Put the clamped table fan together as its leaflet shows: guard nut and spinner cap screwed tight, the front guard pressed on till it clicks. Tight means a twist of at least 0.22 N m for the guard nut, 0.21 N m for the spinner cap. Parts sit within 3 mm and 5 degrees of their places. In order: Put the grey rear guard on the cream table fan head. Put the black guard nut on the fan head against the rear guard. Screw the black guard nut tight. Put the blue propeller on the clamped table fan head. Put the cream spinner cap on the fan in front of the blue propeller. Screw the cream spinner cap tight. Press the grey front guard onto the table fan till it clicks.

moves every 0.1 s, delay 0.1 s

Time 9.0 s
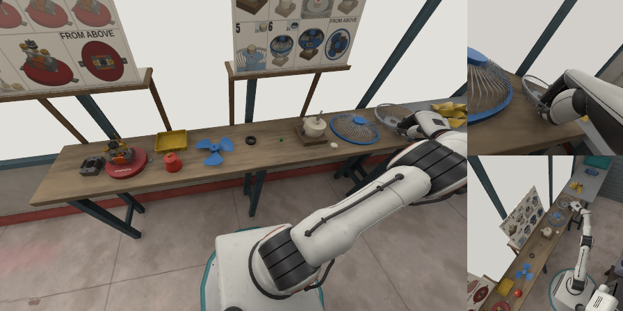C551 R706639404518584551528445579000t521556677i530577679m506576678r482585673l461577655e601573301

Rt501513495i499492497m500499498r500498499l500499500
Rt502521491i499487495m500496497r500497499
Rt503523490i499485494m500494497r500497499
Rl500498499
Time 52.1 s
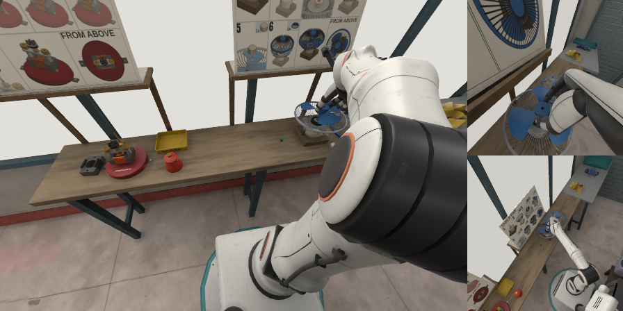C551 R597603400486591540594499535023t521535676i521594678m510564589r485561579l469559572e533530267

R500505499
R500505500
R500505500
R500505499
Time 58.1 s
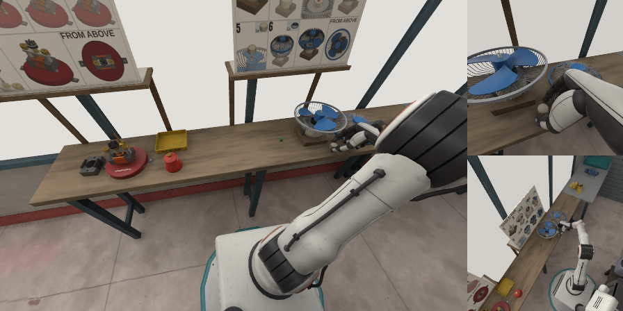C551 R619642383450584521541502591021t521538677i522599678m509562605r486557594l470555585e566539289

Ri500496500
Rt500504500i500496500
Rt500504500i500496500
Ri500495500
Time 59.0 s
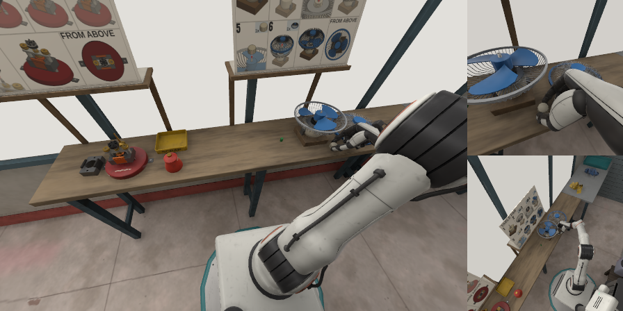C551 R619641383450584521541502591012t522544676i522592678m509562603r486557591l470556583e566539289

R510477494t500506499i500495499m500500495r500500496l501501496
R509474491t500505499m500500496r500500496
R506467485m500500496r500501496l500501497
R502460478t501506498m500500496r500501496l500501497
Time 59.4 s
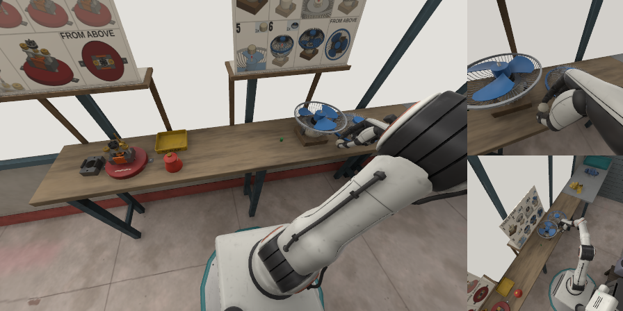C551 R623632379450584521542502591012t521544676i522593678m509562597r486557586l470557578e563538285

R499454477t501508498i501493498m500500496r500501496l500501497
R497453479t501509498i501491498m500500496r500501496l500501497
R490455490499498501500t501510497i501489497m500501496l500501497
R482457503499496501500t501512497i501488497r499502498
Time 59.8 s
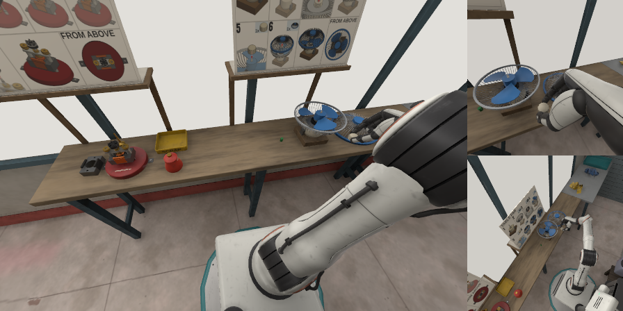C551 R623615371451584522542501591011t521545676i522592678m509562593r486558582l469558575e557534280

R474467520500495501500t501513496i502487496m500502498
R468478532500496500500i502487497r499502499
R467488538500497500500t501514497r500502499
R467491540500497501500t501512497i502488497
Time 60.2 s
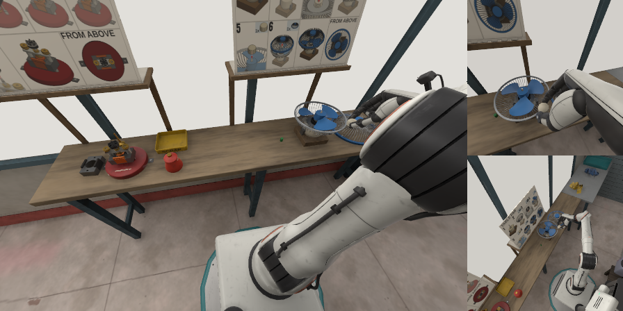C551 R613601378450584519538502593012t521545676i522592677m509564589r486560580l469559573e551533279

R469494540t501514496i502486496
R471496539501498500500
R478502529
R486509517
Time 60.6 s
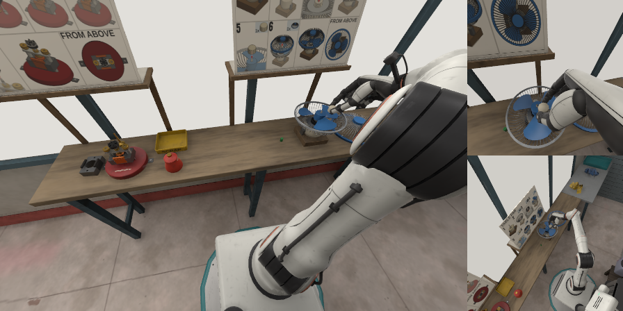C551 R600598395448584516534503594012t521545676i522592678m509564589r486561580l469559573e550533283

R493508507
hold
Rt501512497i501488497
Rt501507498i501493498
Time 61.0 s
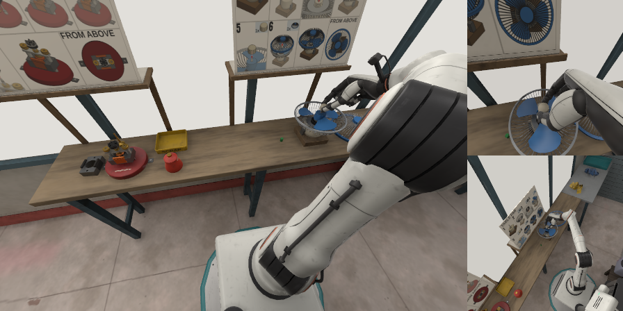C551 R596601400448584516533502594012t521545676i522592678m509564589r486561580l469559573e550534285

Rt501505499i501495499
R499501500
R499504500m500499501
R499505500r499500500
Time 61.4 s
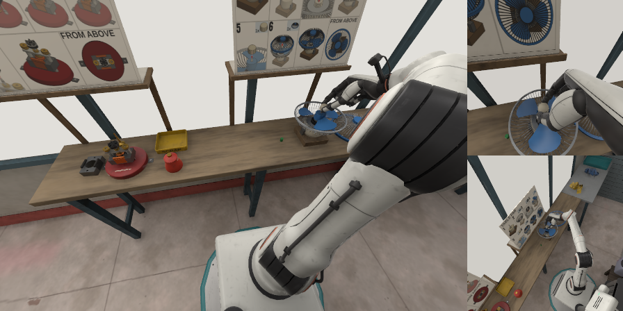C551 R596601400448584517534502594013t521544676i522593678m509564589r486561580l469559573e550534285

R499505499
R499505499
R499505499
R499504499
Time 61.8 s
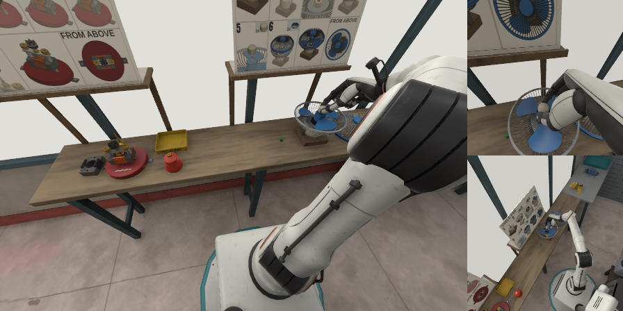C551 R596603400448584517534502594012t521544676i522593678m509563590r485561580l469559573e550534285

R499502499
Rt500506498i501492498
Rt500508498i501491498
Rt500509498i501489498m500501499
Rt500506499i501493499
Rt500501500i500498500m500499500
Rt500499500i500501500m500499501
Rt500498500i500502500
Rt500498500
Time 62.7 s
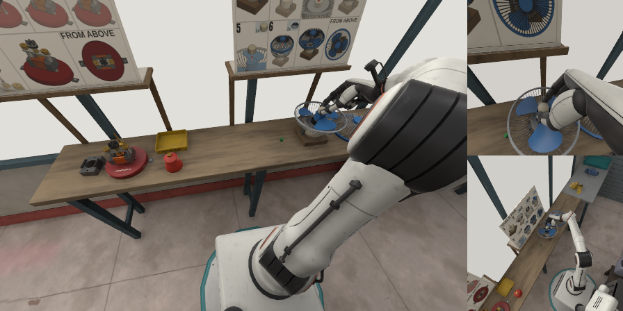C551 R596604400448584517534501594013t522545676i522594678m509563590r485561580l469559573e550534285

Rt500497500i500502500
Rt500492500i500506500m500499504r500499502l500499502
Rt500492500m500499508r500498506l500499504
Rt500493500i500503500m500500509r500499505l500498504
